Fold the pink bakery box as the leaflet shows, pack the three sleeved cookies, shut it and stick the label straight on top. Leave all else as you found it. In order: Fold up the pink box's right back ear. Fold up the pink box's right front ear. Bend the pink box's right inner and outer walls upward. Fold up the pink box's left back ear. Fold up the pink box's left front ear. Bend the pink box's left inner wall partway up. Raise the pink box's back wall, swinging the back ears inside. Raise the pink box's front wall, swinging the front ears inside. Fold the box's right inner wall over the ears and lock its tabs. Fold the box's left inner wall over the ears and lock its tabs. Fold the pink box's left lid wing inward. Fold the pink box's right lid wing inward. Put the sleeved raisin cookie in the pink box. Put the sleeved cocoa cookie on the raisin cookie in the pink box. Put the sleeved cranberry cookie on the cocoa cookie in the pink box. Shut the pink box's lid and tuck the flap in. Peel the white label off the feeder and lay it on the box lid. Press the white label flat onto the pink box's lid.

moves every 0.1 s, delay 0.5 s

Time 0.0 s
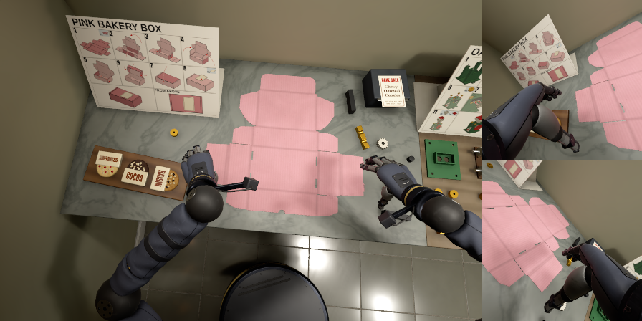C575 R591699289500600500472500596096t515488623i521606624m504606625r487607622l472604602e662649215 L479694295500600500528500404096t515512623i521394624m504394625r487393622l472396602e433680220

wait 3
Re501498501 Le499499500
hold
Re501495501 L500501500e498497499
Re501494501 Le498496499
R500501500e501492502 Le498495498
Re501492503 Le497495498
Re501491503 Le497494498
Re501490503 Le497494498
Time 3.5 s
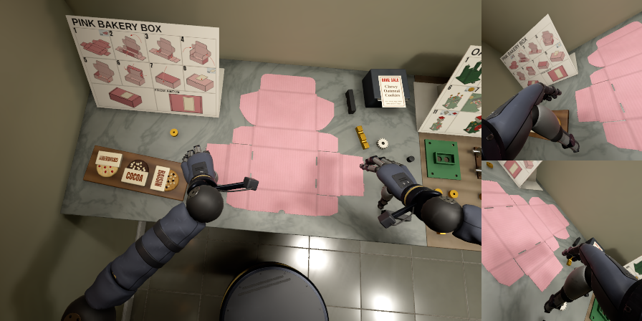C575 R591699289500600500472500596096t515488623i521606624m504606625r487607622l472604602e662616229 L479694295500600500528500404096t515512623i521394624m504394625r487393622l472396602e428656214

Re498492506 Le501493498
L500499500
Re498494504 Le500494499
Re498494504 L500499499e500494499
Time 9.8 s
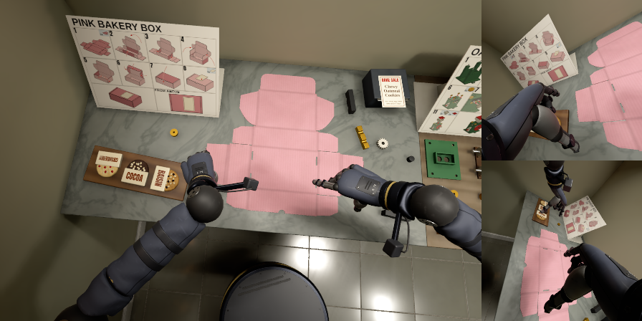C575 R557677278493600502414493551072t515488623i515605624m506544575r491541566l479539560e648663234 L479694295500600500528500404072t515512623i515395624m506456575r490460567l479461560e429646212

hold
hold
hold
Rt500507502i500487502 L497494486501508500500t500493502i500510502
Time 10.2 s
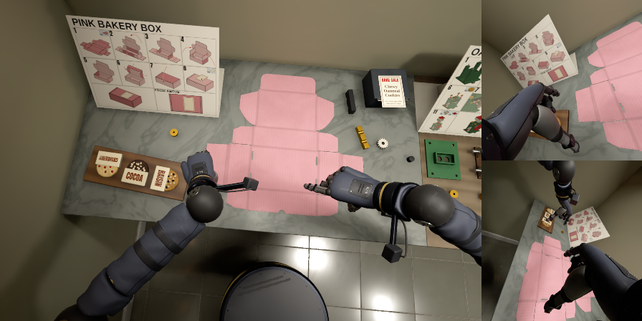C575 R553674277492600504410491543072t515488623i515605624m506544575r491541566l479539560e645664237 L479694295500600500528500404072t515512623i515395624m506456575r490460567l479461560e429646212

Rt500512501i500483498 L495487473502516500500t500488502
Rt500511501i500485496 L493484466502519500500t500489501i500509501
Rt500510499i500488486 L494484466502518499500t500496500i500504500
Rt500509494i501488485 L494485467501518499500t500498499
Rt500511488i501490489 L495485468501519499500t500493501i500509501m500500499r500500499l500500499e477484467
Rt501511484i502490496 L495485468502519499500t500499500i500501500
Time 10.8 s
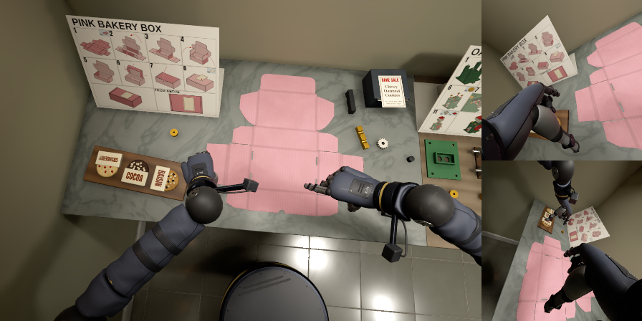C575 R553675277492600504410491544069t515489623i515602625m506544575r491541566l479539560e645664237 L479693293500600500524500403069t515511623i515397624m506456575r490460567l479461560e427646210

Rt501511487 L494485467502519500500i500498500
Rt501511493i501495499 L493485467501519500500
Rt500510498i500495500 L493484468501519499500m500500501l500500501
Rt500504499i500498499 L494485468502519499500
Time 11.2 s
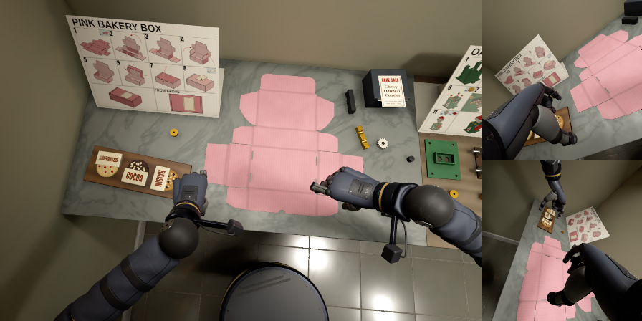C575 R553675277492600504410491544042t515505623i515579612m506544575r491541566l479539560e645664237 L476686279501600504497504400054t515501625i515407625m506456575r490460567l479461560e416642196

Rt500506498i501491496m500500497r499500498l500501498 L495486470502517499500
Rt500501500i500498500m500500499r499500500l500501500 L497491482501511500500
Rt501502500m500500501 L499497494
Ri500500501r500500501
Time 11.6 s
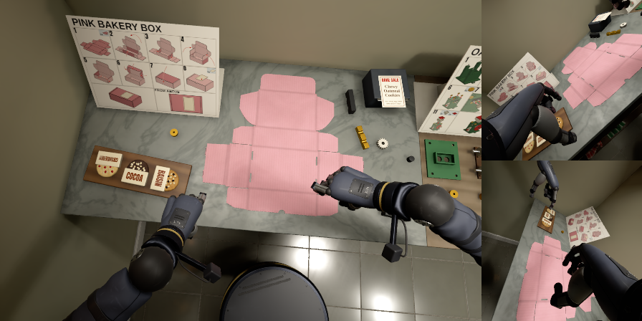C575 R553675277492600504410491544023t517519607i517570608m506544575r491541566l479539560e645664237 L473680265502600506468506405053t515499625i515407626m506456574r490460566l479461559e408635181

Rt501510497i502491496m500500498r500500498l500500498
Rt500501500i500501500m500501500r501500500l500499500
Rt500499501m500500501r500500501
R500499499
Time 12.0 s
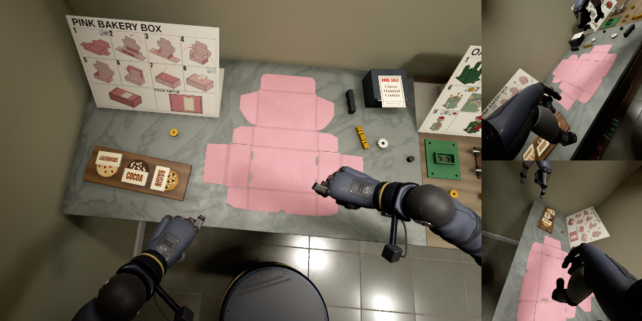C575 R553675277492600504410491544012t517527605i518563606m506543573r490541565l479539559e645664237 L471674253505600508448509415053t515500625i515407626m506456575r490460566l478461560e404630168

R500499499
hold
hold
hold
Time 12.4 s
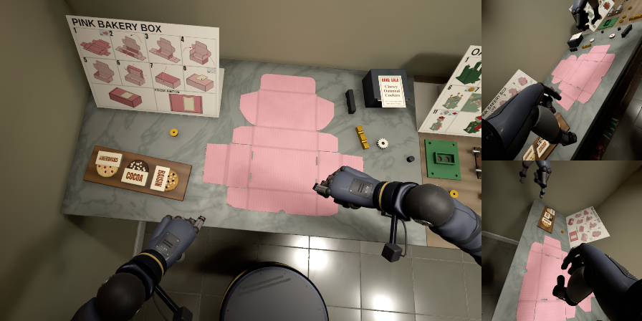C575 R553675277492600504410491544005t518532605i519560605m506544573r490540565l478539559e645664237 L472674253505600508447509416053t515500625i515407626m506456575r490460566l478461560e404630168

hold
B503500504
B510500517
B520501535
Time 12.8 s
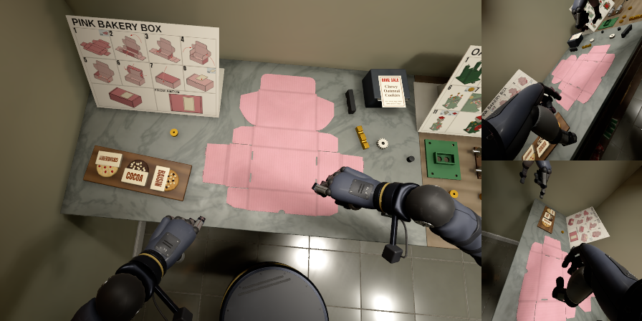C575 R553674277492600504410491544011t518528606i518566607m506543575r490540566l478539560e645663237 L472674253505600508447509416053t515500625i515407626m506456575r490460566l478461560e404630168

R497501503 L497502502 B529501551
B535502560
R496501502 L496502502 B538502565
B537502564
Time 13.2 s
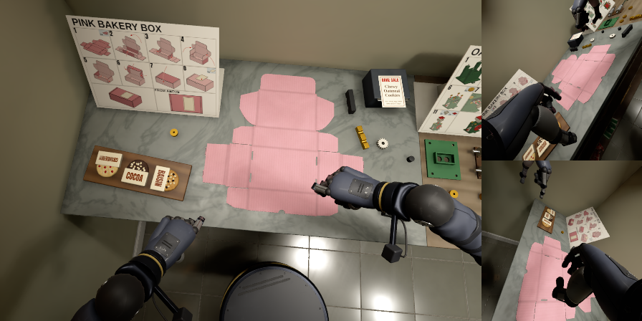C575 R552674277492600504410491543011t518528606i518566607m506543575r490540566l478539560e644663238 L471674253504600508448509415053t515500625i515407626m506456575r490460566l478461560e404630168

B533502556
B526501545
B517501528
L503499499500500500500
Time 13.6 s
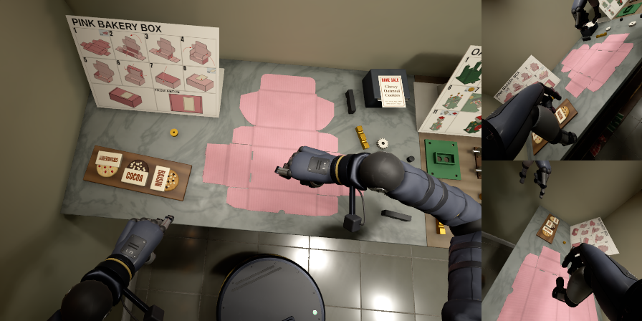C575 R528674289491600502405491528011t518528606i518566607m506543575r490540566l478539560e629664261 L452674253503600508462509408053t515500625i515407626m506456575r490460566l478461560e400630160

R504499499 L504498499 B501500494
B501500480
B502500468
R500501502 L500501503 B503500456
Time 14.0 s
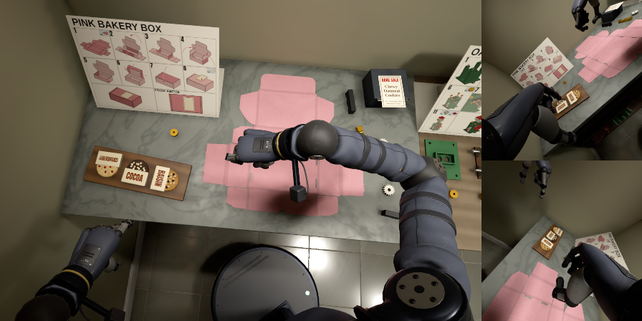C575 R503675298492600501401491513011t518528606i518566607m506543575r490540566l478539560e604664287 L433675249502600509476509403053t515500625i515407626m506456575r490460566l478461560e397630148

B503500446
R501500501 B504500437
L502499500 B505500431
B505500426
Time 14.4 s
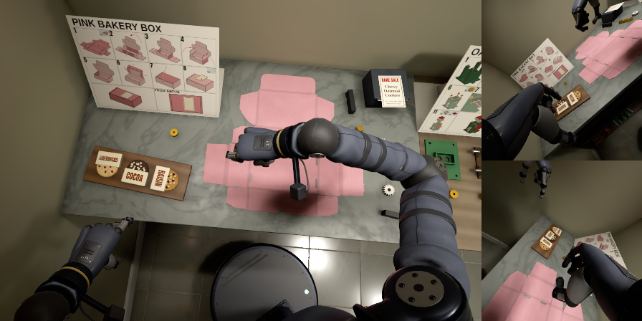C575 R505674298491600501401491515011t518528606i518566607m506543575r490540566l478539560e604663289 L434674251502600509475509404053t515500625i515407626m506456575r490460566l478461560e395630150

R501500500 B505500423
B505500421
L500500500 B505500423
B505500426
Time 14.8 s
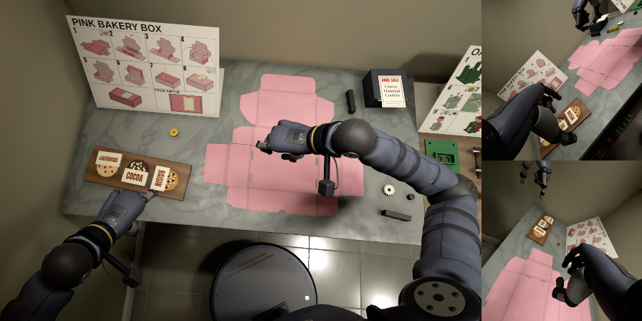C575 R525674303492600503406491532011t518528606i518566607m506543575r490540566l478539560e619663278 L447675270504600508458509410053t515500625i515407626m506456575r490460566l478461560e392630173

B505500432
B504500440
B503500450
B503500460
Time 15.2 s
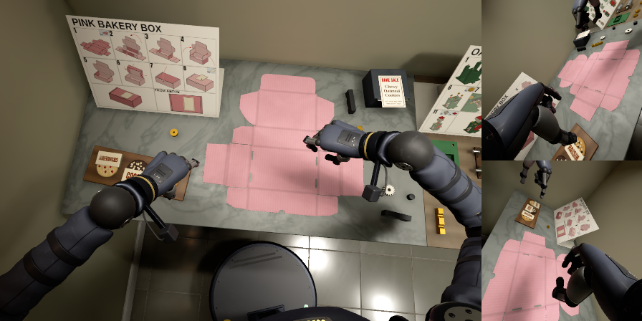C575 R553674304492600504416491553011t518528606i518566607m506543575r490540566l478539560e638663257 L469674289506600507439509422053t515500625i515407626m506456575r490460566l478461560e392630207

L498500499 B502500471
R498500500 B501500484
L498500499
hold
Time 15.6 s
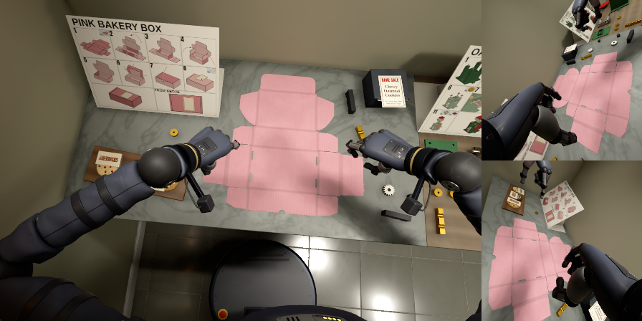C575 R575674299493600506427491568011t518528606i518566607m506543575r490540566l478539560e650663236 L491674301507600506425509435053t515500625i515407626m506456575r490460566l478461560e400630237

hold
hold
hold
hold
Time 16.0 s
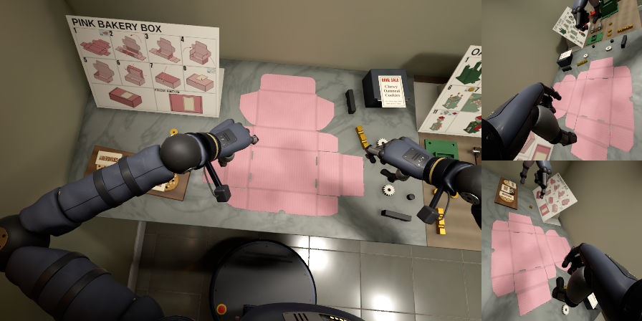C575 R584675296494600506433491573011t518528606i518566607m506543575r490540566l478539560e654663226 L499674304507600505420509441053t515500625i515407626m506456575r490460566l478461560e405630250

R500519511500493500500 L510519502500506501500
R499539523500486501500 L520538504499513502500
R498549529500483501500 L525548506499516503500
R499548530501483501500 L525547508499516502500
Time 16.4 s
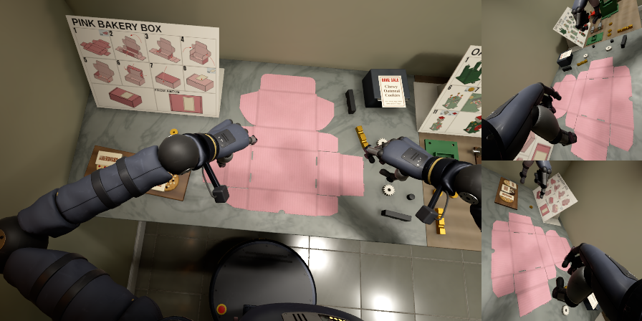C575 R583674296494600506433491573011t518528606i518566607m506543575r490540566l478539560e654663226 L498674304507600505420509441053t515500625i515407626m506456575r490460566l478461560e405630249

R500547528501483501500 L525547506499515502500
R499546526501483501500 L524545504500515502500
R498545526502483501500 L524545504500516502500e528519521
R499546527501483500500 L524546505499515502500
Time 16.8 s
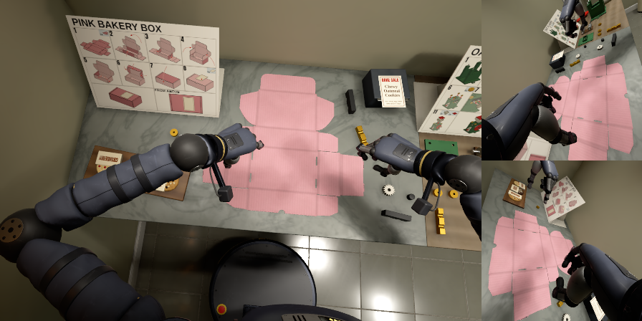C575 R582685302492600505423491564012t518528606i518566607m506543575r490540566l478539560e652666227 L504685305506600504413507451053t515500625i515407626m506456575r490460566l478461560e408634254

R500547528501484500500 L522546505499513502500
R499547526501485500500 L519546503500511502500
R497545517501489500500 L512538501
R496541509501494500500 L506529500501502500500
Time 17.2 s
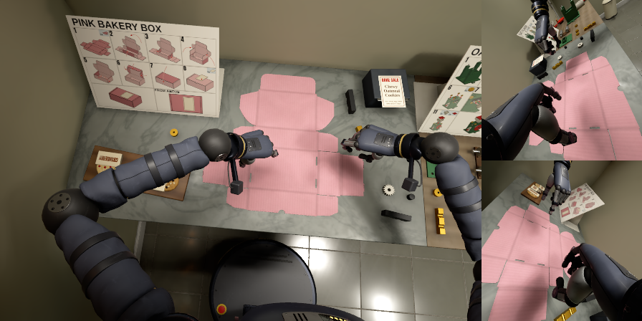C575 R582705314489599503410489542012t518528606i518566607m506543575r490540566l478539560e644672233 L514705307503600501404503472053t515500625i515407626m506456575r490460566l478461560e419644264

R498530502 L501521499
R499517500 L500516499
R501508500 L500509499500500500500
Lt499498500
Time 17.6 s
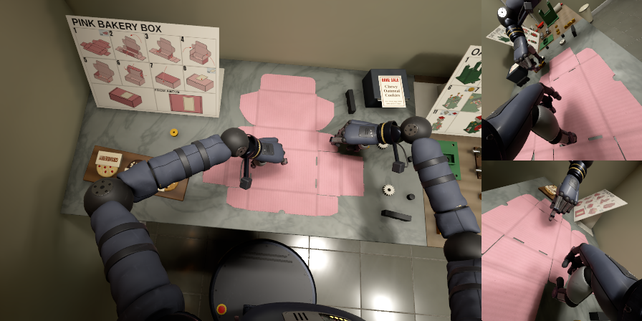C575 R581725325488599502403488520012t518528606i518566607m506543575r490540566l478539560e631675245 L523725309500600500400500490053t515500625i515407626m506456575r490460566l478461560e432653271

L499506500t500491501i501507501m500500498r500500499l500500498
R500501501 Lt500484501i501514501m500500497r500500497l501500497
Lt500481501i501516501m500500497
R500501501500499500500 Li501515500m500500497r500500497l501499497
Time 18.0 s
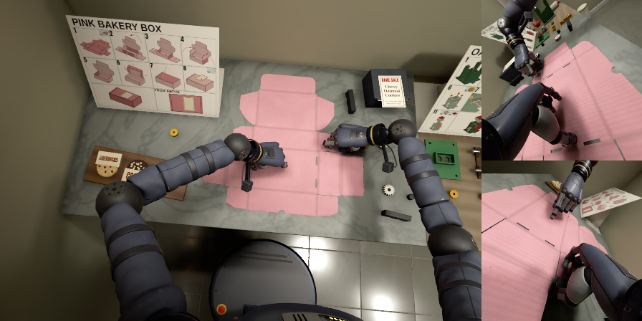C575 R580736326488599502402488517012t518528606i518566607m506543575r490540566l478539560e623676250 L524732309501600501400501491054t516501624i515408626m506456575r490460566l478461560e436659270

R500502501 L498508499t501487500i501511500m500500497r500500497
R500504501 L498510499t500494500i500504500m500500497l501499498
R498504501 Lt500499500i500499500m500500497r500500497l500500498
R495504502t500499501 Lt500502500i500496500m500500497l500500498
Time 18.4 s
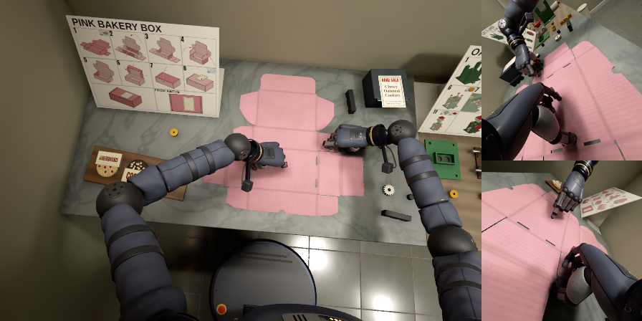C575 R580737326488599502402488517011t518528606i518566607m506543575r490540566l478539560e623676249 L524732309501600501400501491050t515498625i515411626m506456572r490460564l479461558e436659270

R492504502t500499502 Lt500503500i500494500m500500497r500499498l500499498
R491504502i500500501 Lt500504500i500493500m500500499r499498500l500499500
R491501502 Lt500505499i500492499m500500502r499499501l500500501
R492496501 Lm500500503r500500502l500501502
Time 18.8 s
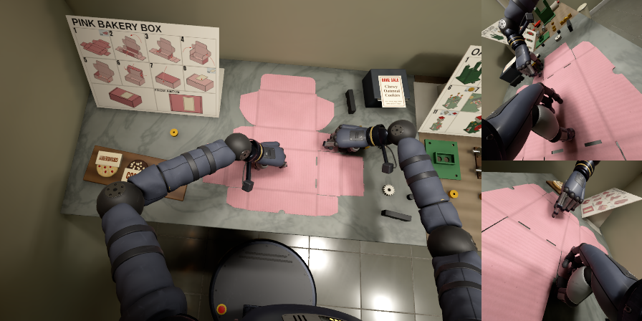C575 R580737326488599502402488516011t517529605i518566607m506543575r490540566l478539560e622676250 L525732309501600501400501491039t515491625i515418626m506456569r490460561l479460555e436659271

R492490501 Lt500505500i500491500m500500503r500500503l500501503
R492486502t501503499 Lt500505500i500491500m500500503r500500503
R490483502t501504497 L496510499
R488484502t501505497 Lm500500502r500500502l501500501
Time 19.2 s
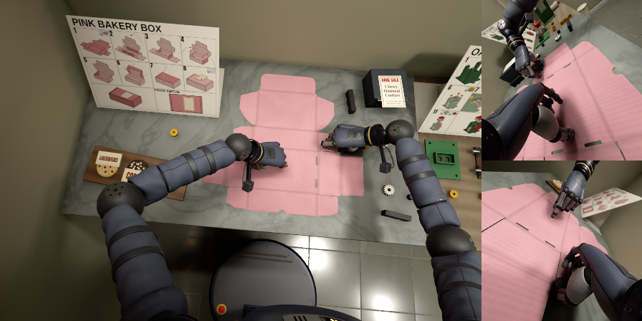C575 R578737327489599503402488517012t517527606i518566608m506543575r490540566l478539560e622677250 L525732309501600501400501491040t515491625i515418626m506456566r490459559l479459553e436659271

R494489501500500502500t501506496 Li500495500l501500501
R507498500501500505500t501507496 Lt500503500m500500501
R515510500501500508500t501507497 Lm500500501l500500501
R513521501501500509500t501502500
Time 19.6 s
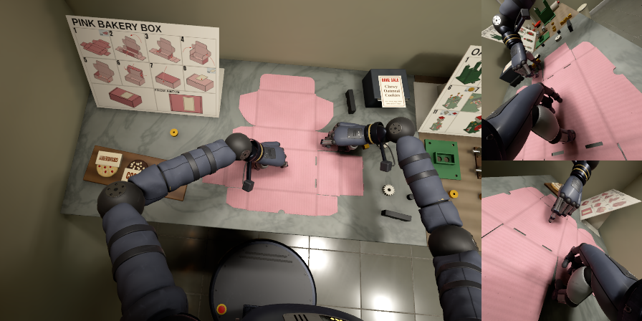C575 R577732327488599502402488516015t517524609i518566608m506543575r490540566l478539560e623676250 L525732309501600501400501491045t515495625i515413626m506456570r490459562l478460556e436659271

R505522500501500507500t500498501 Lt500504500
R500512501
L497510499r500501501
R500500502t500499501 Lm500500501
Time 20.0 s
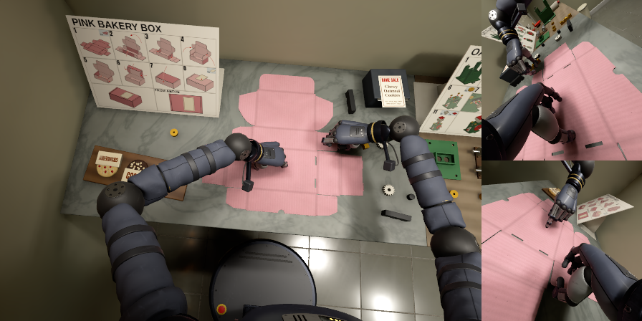C575 R577729326484599503403483516010t517530605i518566608m506543575r490540566l478539560e624676249 L525732309500600501400500491047t515494625i515409626m506456572r490459564l479460557e436659271

hold
L496510499
Li500498499
R500502503
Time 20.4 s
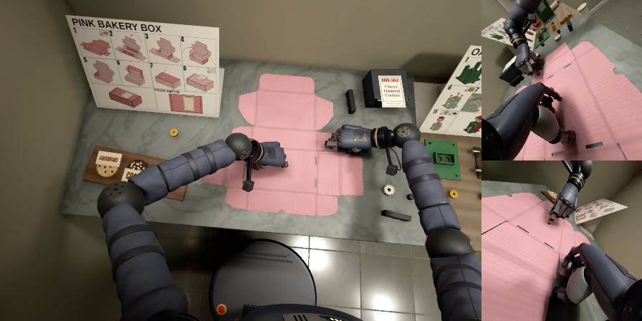C575 R579735326476597504404475516011t518529606i518566608m506543575r490540566l478539560e622678248 L525732310500600501400500491047t515495625i515410626m506456572r490459564l478460558e436659271

hold
R500501503
hold
hold
